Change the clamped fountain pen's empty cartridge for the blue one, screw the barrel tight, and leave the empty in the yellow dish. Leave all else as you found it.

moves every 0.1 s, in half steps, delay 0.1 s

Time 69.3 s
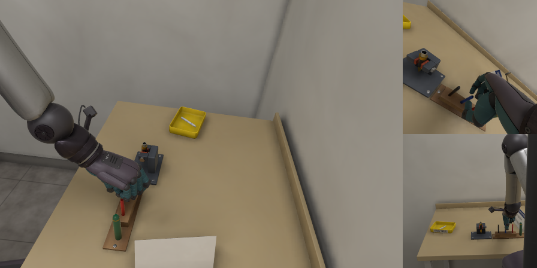C538 R475631357508600500600492495007t518531607i518562608m507544574r490540566l479539560e402505360

Ri501495500
Rt500502500i500495500
Rt500503500i500495500
Rt500503500i500495500
Rt500500499i500499499
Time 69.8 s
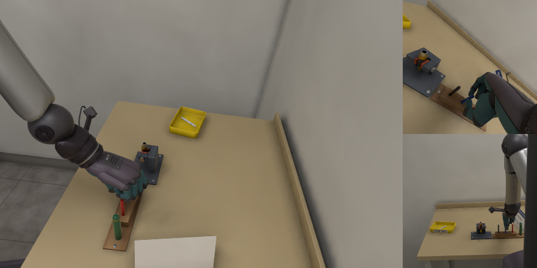C538 R475632357508600500600492495000t518534607i519556608m507544574r490540566l479539560e402505360

Rt500501498i500498498m500500499l500500499
Rt501504497i501496497m500500497r500500497l501500498
Rt501506497i501494497l501500497
Ri501495497m500500497r500500497
Rt500506498i501494498m500500497r500500497l501500497
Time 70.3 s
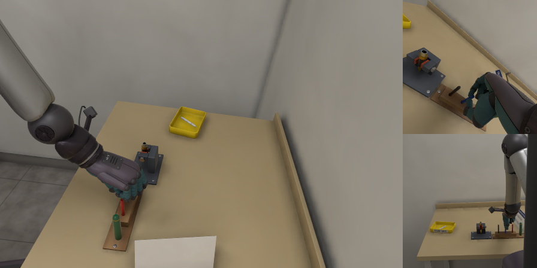C538 R475632357508600500600492495000t518535606i519553607m507544572r490540564l479539558e402505360

R499488498m500500497r500500497
R499466498i501494497m500500497r500500497l501501498
R498440496m500500497r500500497l500500498
R498420496
R497408499m500500497r500501497l500500498
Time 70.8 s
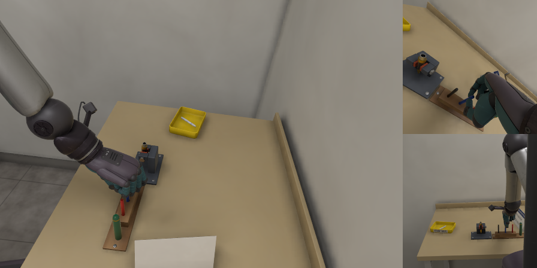C538 R475627356509600500600491495000t517535606i519553608m507544567r491540560l479539554e399502359

R498402501
R502406521m500500497l500501499
R507420555
R512444591m500501498r499501499l500501499
R514466617
